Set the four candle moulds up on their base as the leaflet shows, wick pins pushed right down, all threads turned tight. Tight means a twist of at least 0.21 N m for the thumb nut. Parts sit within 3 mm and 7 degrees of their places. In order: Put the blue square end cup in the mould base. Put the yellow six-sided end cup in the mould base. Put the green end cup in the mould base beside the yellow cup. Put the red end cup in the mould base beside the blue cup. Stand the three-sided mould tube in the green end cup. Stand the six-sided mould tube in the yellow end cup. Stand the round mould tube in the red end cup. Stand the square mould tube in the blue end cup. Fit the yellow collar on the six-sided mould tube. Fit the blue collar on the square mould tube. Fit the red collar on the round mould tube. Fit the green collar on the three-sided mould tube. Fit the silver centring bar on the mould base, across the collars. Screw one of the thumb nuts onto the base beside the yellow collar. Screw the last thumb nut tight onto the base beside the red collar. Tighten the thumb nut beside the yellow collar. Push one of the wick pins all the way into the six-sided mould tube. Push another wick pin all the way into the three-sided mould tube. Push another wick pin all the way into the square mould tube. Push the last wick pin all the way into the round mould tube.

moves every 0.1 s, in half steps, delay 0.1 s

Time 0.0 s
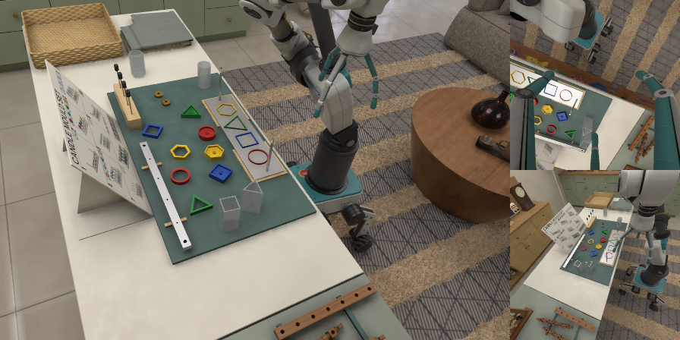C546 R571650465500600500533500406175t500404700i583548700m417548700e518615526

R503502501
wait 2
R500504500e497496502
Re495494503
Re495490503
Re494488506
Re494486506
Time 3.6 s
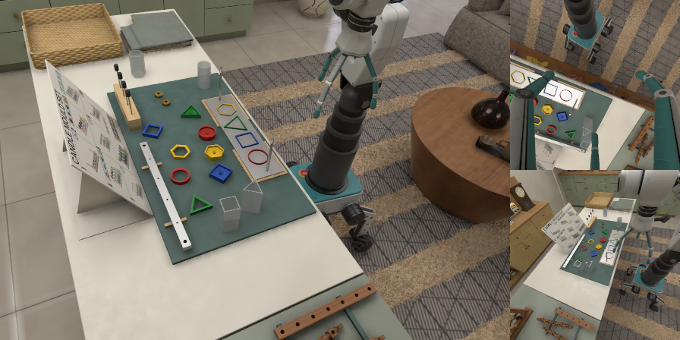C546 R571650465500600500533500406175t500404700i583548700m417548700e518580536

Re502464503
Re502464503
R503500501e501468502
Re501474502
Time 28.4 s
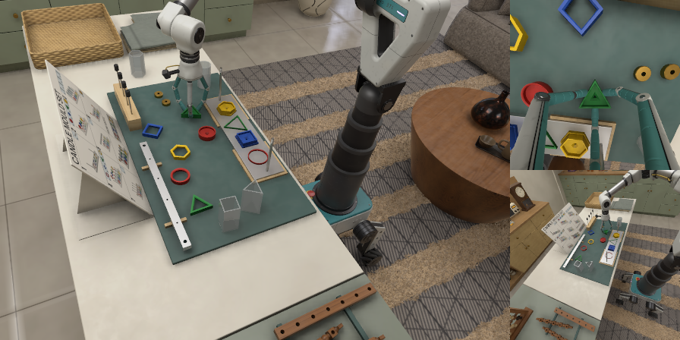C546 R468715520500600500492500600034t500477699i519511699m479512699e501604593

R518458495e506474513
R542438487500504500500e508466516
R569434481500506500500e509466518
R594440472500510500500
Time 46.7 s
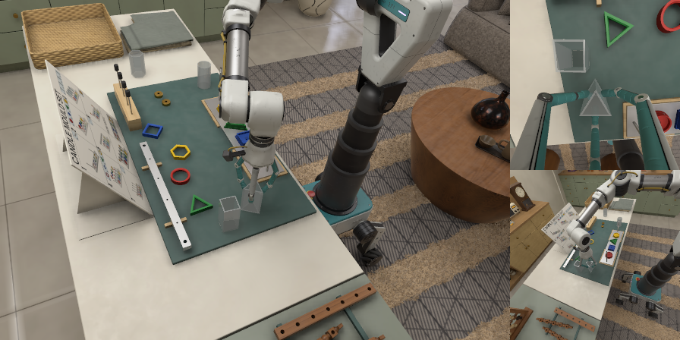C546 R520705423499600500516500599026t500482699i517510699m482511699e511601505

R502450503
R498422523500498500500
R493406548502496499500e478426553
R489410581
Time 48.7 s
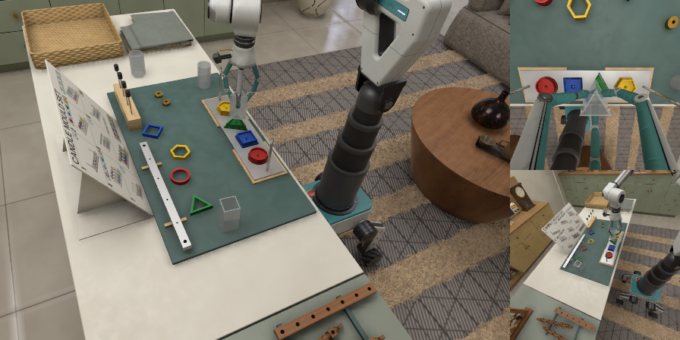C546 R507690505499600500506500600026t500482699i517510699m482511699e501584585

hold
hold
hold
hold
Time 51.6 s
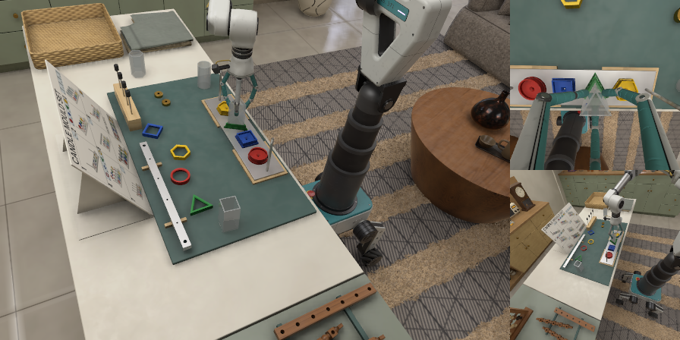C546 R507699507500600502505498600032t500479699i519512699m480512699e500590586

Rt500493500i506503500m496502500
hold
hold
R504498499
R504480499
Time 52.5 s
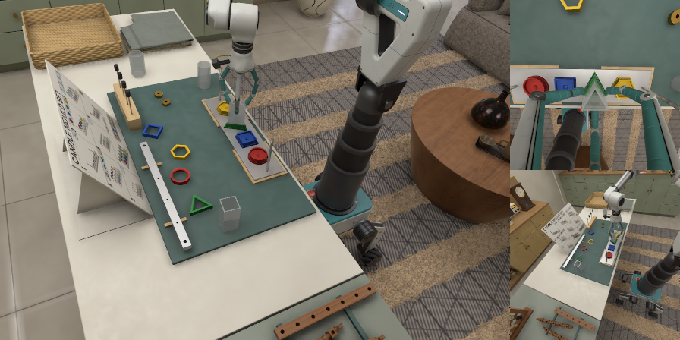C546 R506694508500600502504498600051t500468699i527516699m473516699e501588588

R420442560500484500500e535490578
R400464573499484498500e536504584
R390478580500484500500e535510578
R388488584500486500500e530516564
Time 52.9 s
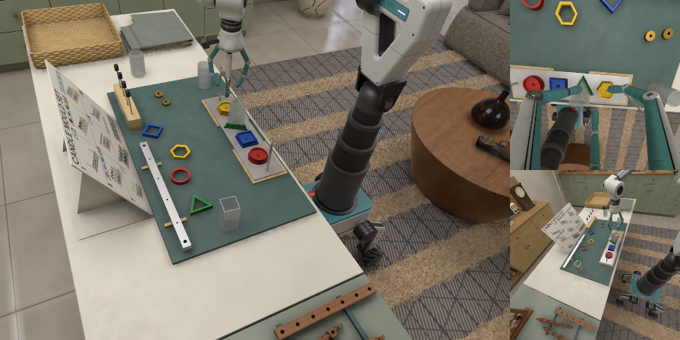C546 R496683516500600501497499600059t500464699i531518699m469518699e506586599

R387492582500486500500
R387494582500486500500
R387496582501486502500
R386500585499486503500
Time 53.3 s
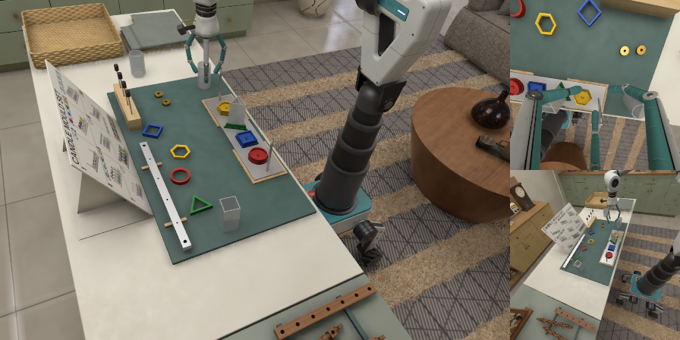C546 R477681529501600501489500599059t500464699i531518699m469518699e510589608

R386502585499486503500e509510518
R386506585501486502500
R385506583501486502500
R387508582501486502500
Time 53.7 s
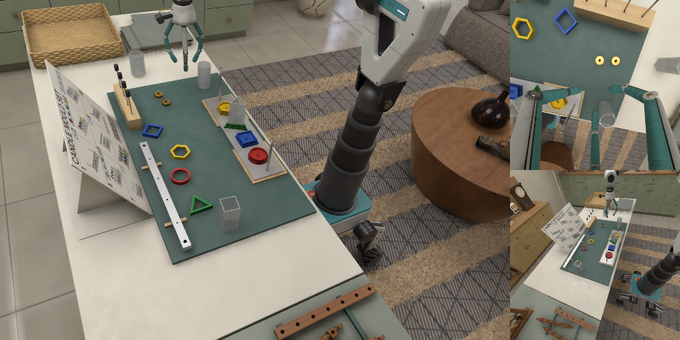C546 R459681543501600500482500598059t500464699i531518699m469518699e512591612

R387510582499486503500
R388512584499486503500
R388516584499486503500
R388520584501486502500
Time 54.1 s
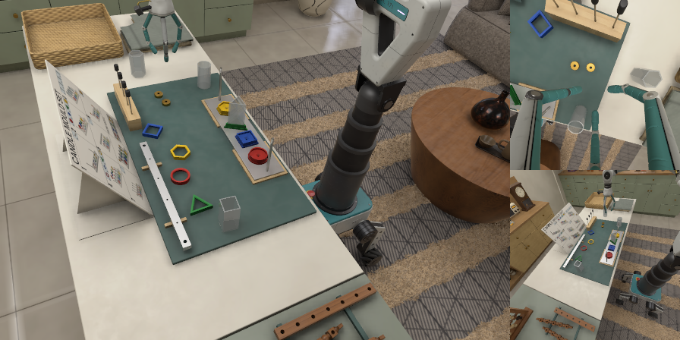C546 R440682556501600500474500597059t500464699i531518699m469518699e510594610

R388524581499484503500
R393530578499484503500
R403538574499484503500
R425546557501486502500
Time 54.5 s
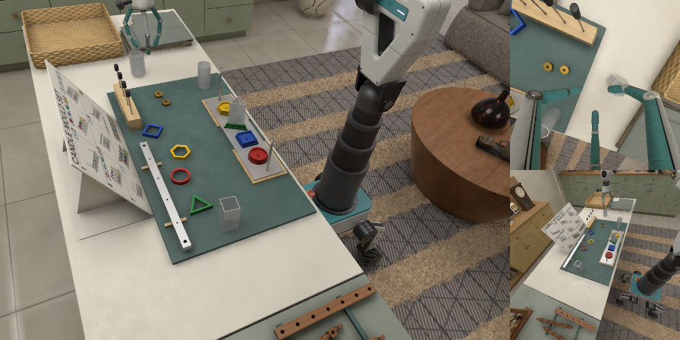C546 R422686569501600499466501594059t500464699i531518699m469518699e504599601

R449550539502488503500
R473538520
hold
hold
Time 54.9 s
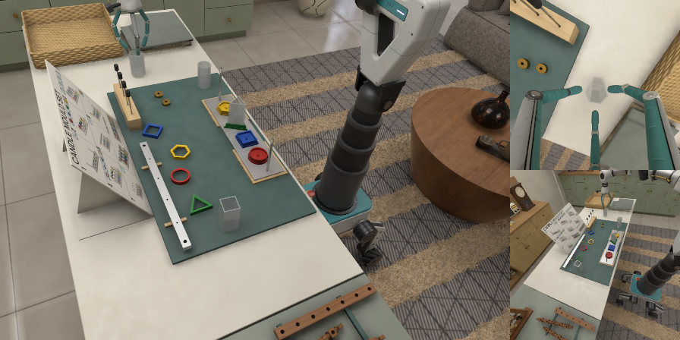C546 R411693577501600500460501592059t500464699i531518699m469518699e500607590

hold
hold
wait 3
R507498500
hold
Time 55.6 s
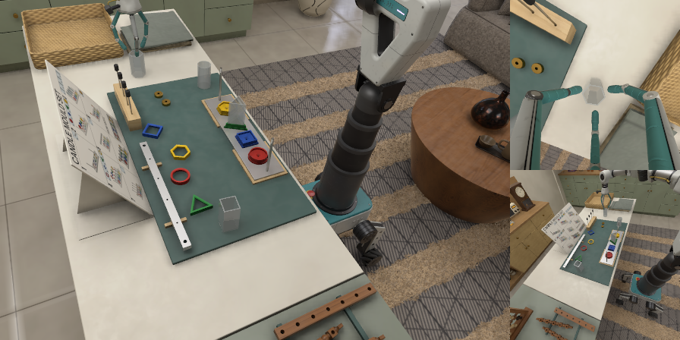C546 R411694578500600500459500591059t500464699i531518699m469518699e499608590

R509498499
hold
hold
hold
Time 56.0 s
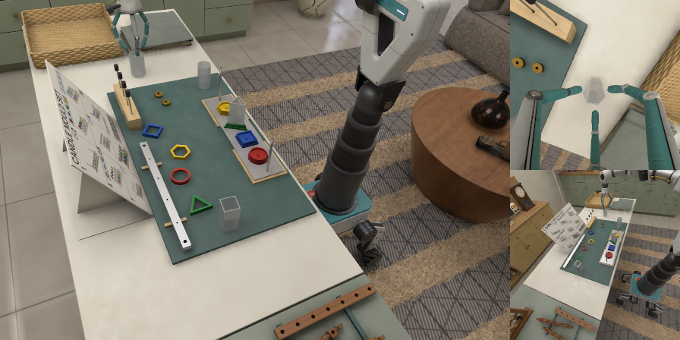C546 R411694578500600500459500591059t500464699i531518699m469518699e500608591

hold
R504502499500510500500
R503504498500520500500
R505506497500528500500
R505510497500530500500
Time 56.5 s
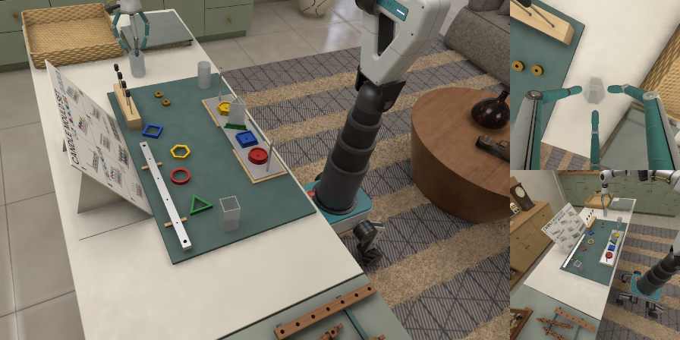C546 R411695578500600500465500594059t500464699i531518699m469518699e500608590

R506520498500524500500
R506534498
R506546498
R504552499
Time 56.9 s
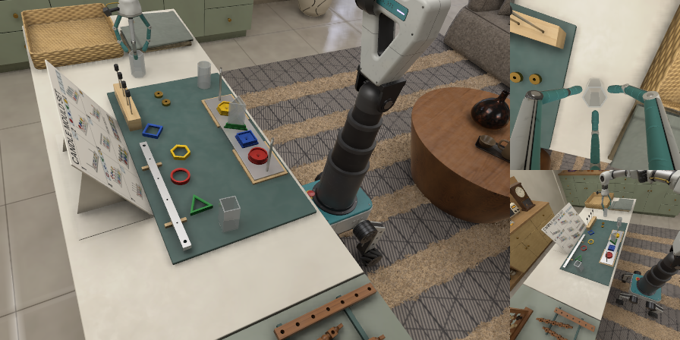C546 R411698577500600500477500597059t500464699i531518699m469518699e499610589

R506550498
R506542498
R506528498
hold
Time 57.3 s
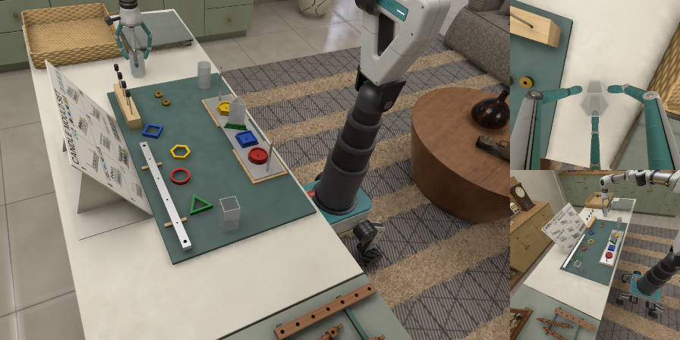C546 R411706577500600500477500597059t500464699i531518699m469518699e499614587

hold
Rt500502500i498499500m502498500
Rt500504500i496498500m504497500
Ri496498500
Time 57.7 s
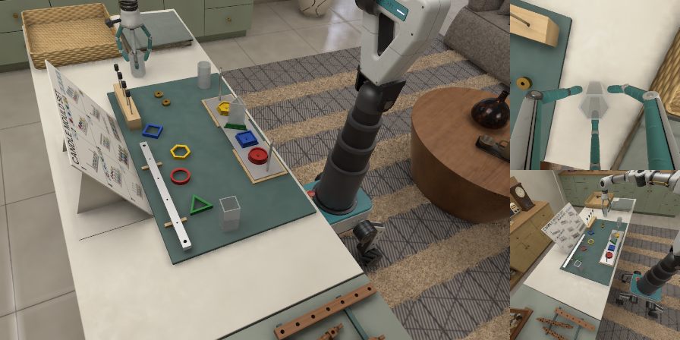C546 R411707577500600500477500597057t500465699i530517699m470517699e499615587

Rt500504500i496498500m504498500
Rt500504500i496498500m504498500
Rt500504500i496498500m504498500
Rt500504500i496498500m504498500
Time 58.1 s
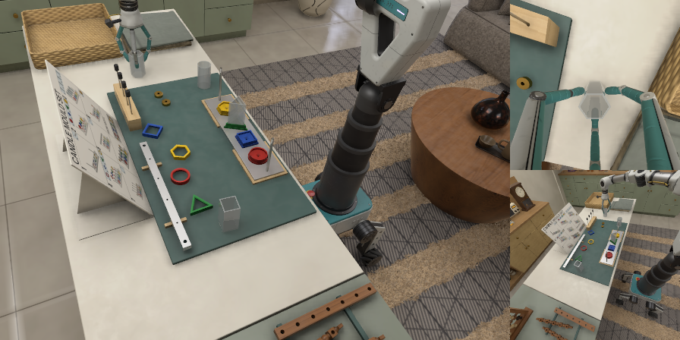C546 R411707577500600500477500597045t500470699i525515700m475514700e499615587

Rt500500501i499499500m501499500
Rt500506499i491495498m509495498
Rt500512497i483490495m517490495
Rt500517495i478488493m522487493
Ri479488493
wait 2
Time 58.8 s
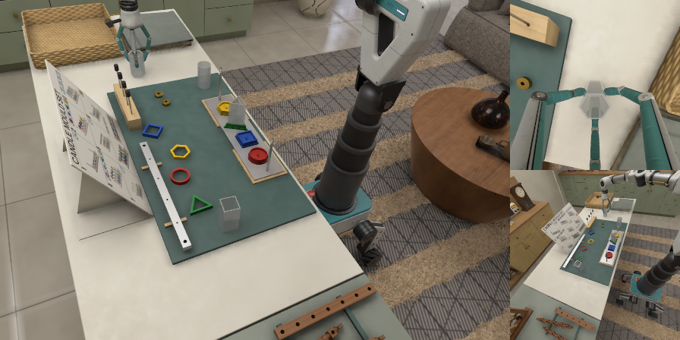C546 R411707577500600500477500597041t500473699i523514700m477514700e499615587

R508476497
R513450494500502500500
R529418486500504500500e511436543
R548402475500506500500e522418562
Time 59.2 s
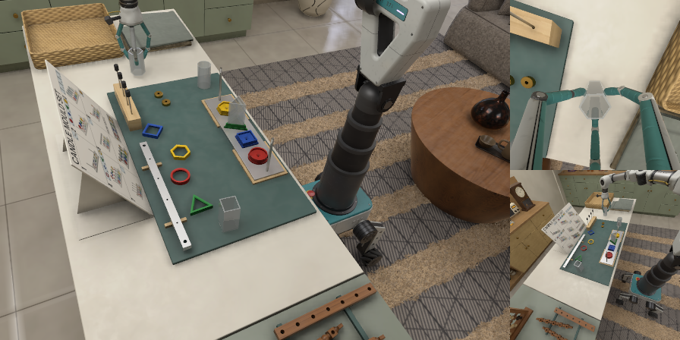C546 R411703577500600500477500597041t500473699i523514700m477514700e499613588

R569396464500508500500e534410576
R586402455500510500500
R599412447500510500500
R606422442499510498500
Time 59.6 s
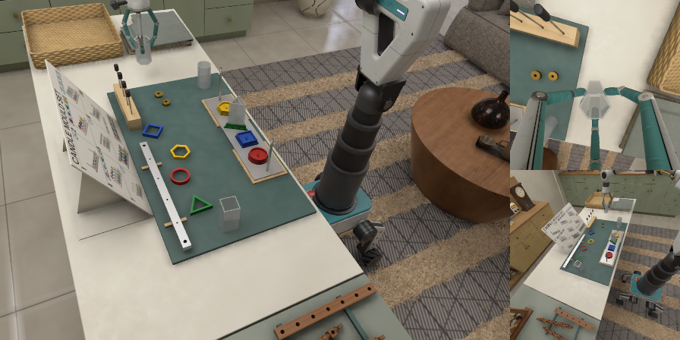C546 R421687571499600500482500598041t500473699i523514700m477514700e504599600

R612432438499510498500
R616438436499510498500
R619446433499510498500
R619450433501510497500
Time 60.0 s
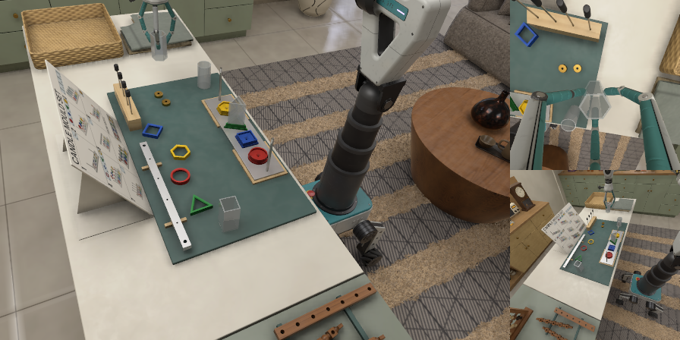C546 R438676561499600500487500599041t500473699i523514700m477514700e511592611

R621456432501510497500e523484528
R621460432502510499500e520484523
R624466430499510498500e519480518
R624470430499510498500e514486514
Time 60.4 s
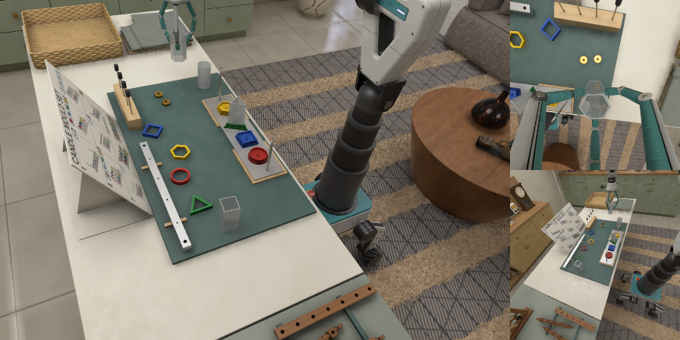C546 R457669550500600500493500600041t500473699i523514700m477514700e516590617

R625474432499510498500e510486508
R627478431501510497500
R627484431501510497500
R626492429500512500500
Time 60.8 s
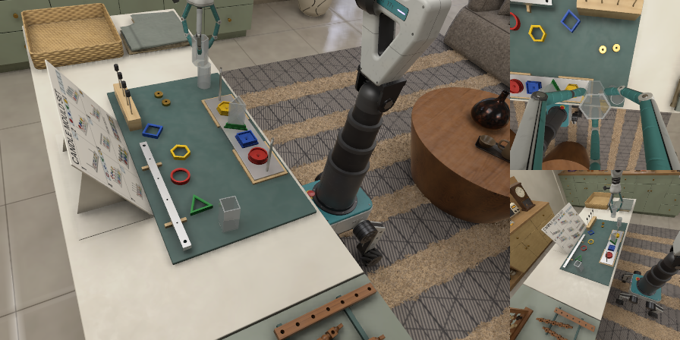C546 R476665539500600500498500600041t500473699i523514700m477514700e517587618

R621508429500512500500
R614530437500514500500e485486474
R583566455
R547600474499506498500
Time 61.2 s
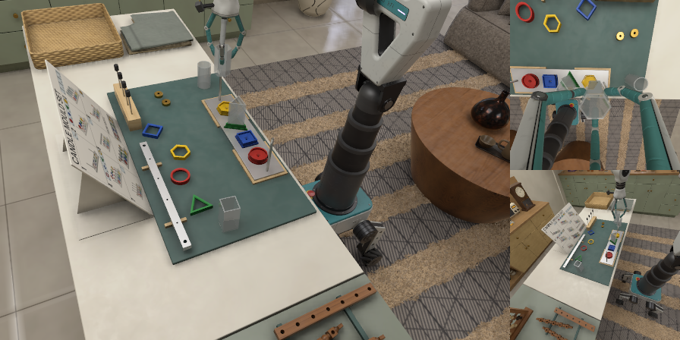C546 R495667528499600500505500600041t500473699i523514700m477514700e515585614

R519624490
R508630497
R504616499e487552499
R504592499
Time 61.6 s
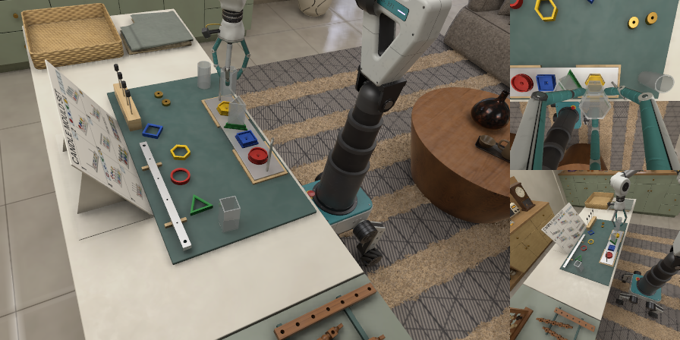C546 R498685526500600500507500600041t500473699i523514700m477514700e511589611

R504558499
R504530499
hold
hold
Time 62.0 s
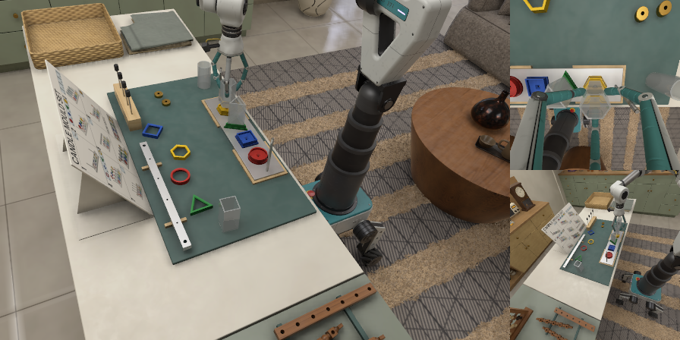C546 R498695526500600500507500600041t500473699i523514700m477514700e510594609

hold
R502502499
hold
R502506499502502499500
R502510499
R502514499
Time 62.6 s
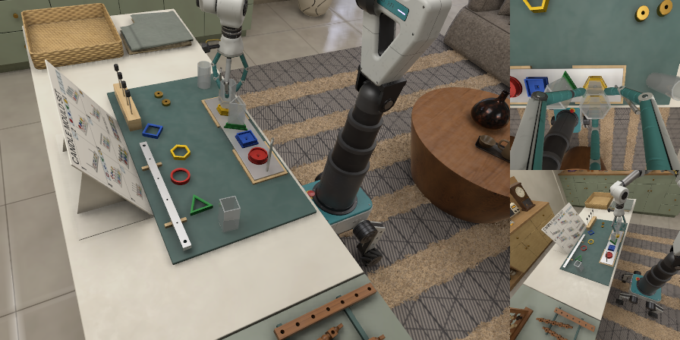C546 R498695526500600500507500600041t500473699i523514700m477514700e509594609

R502514499502502499500
R502514499
R502514499
R502514499
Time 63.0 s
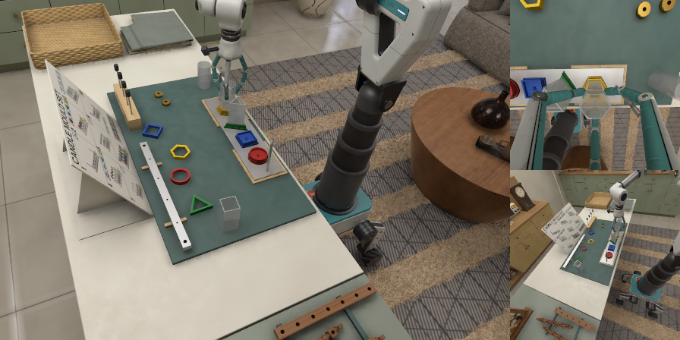C546 R498697526501600501508499600041t500473699i523514700m477514700e509595608

R502514499
R503512498
hold
Rt500514496i479487492m521488492
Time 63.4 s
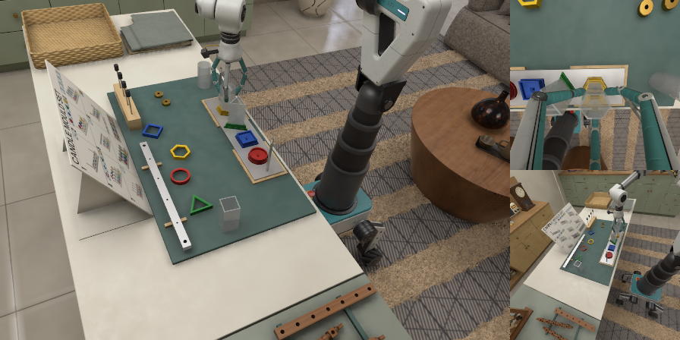C546 R498699526501600501508499600041t500473699i523514699m477514700e508596608

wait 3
Rt500510498i485491496m515491496
Rt500503499i496498499m504497499
Rt500499500i501500500m499500500
Rt500499500i501501500m499501500
Rt500498500i501501500m499501500
Rt500498500i502501500m498501500
Rt500494500i506503500m494503500
hold
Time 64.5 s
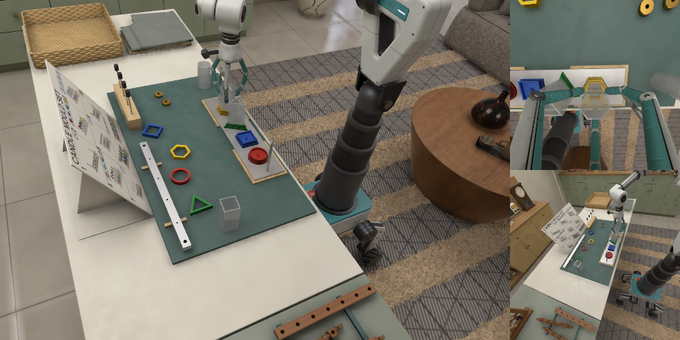C546 R498700526501600501508499600048t500469699i526515699m474515699e508596607

Rt500497501
Rt500499501
R503496501
R503476501
R503452501t500499500i501501500m499500500
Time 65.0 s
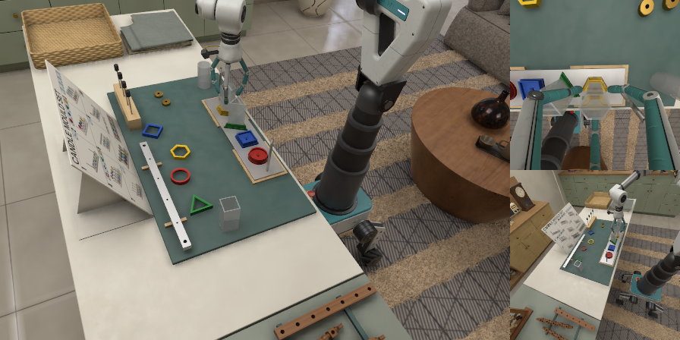C546 R498700526501600501508499600058t500464699i531518699m469518699e508596607

R502422499
R499402503
R487398520e533472546
R475408545e542480556
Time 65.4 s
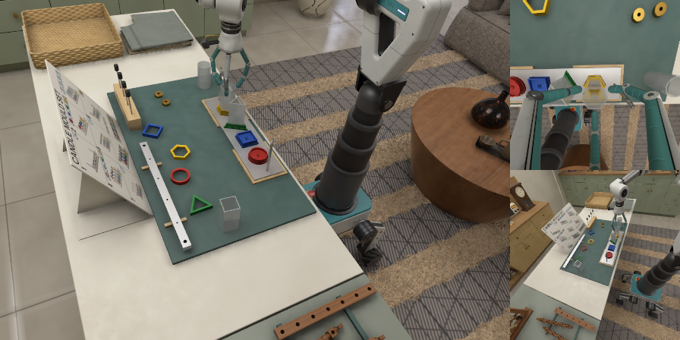C546 R498689526501600501508499600060t500464699i532519699m469518699e510593610

R459434572
R446460593498500501500
R438486606
R435504612
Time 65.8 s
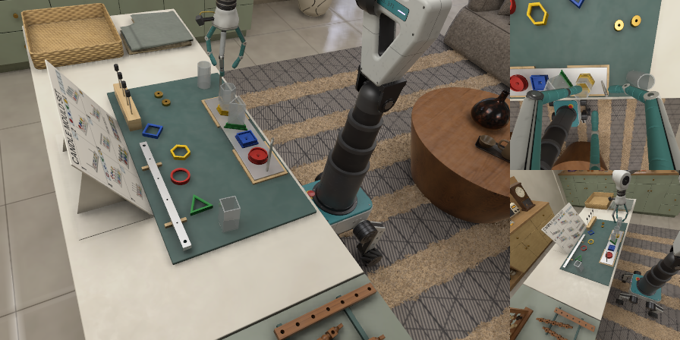C546 R492677536501600500508500600060t500464699i532519699m469518699e517592620

R435520612
R437534608
R444552597
R454564583
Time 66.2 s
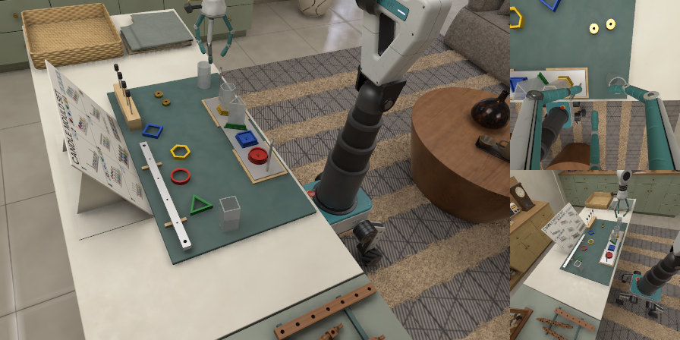C546 R482679554501600499508501600060t500464699i532519699m469518699e526598630

R468568557
R481564537
R491544515
R499524506
